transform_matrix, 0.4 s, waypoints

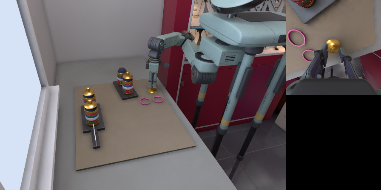R 468 -134 64, 0 0 -100, -37 -93 0, 34. Base. Camera 811 860 691, -23 -79 -56, -97 25 4
matrix: 0.928 -0.372 0.004 0.468 -0.372 -0.928 -0.002 -0.134 0.004 0.000 -1.000 0.064; gripper: 0.034
base: 0.000 0.000 0.000

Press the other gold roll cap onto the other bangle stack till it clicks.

matrix: 0.929 -0.371 -0.002 0.468 -0.371 -0.929 -0.002 -0.134 -0.001 0.002 -1.000 0.038; gripper: 0.008
base: -0.001 0.001 0.000
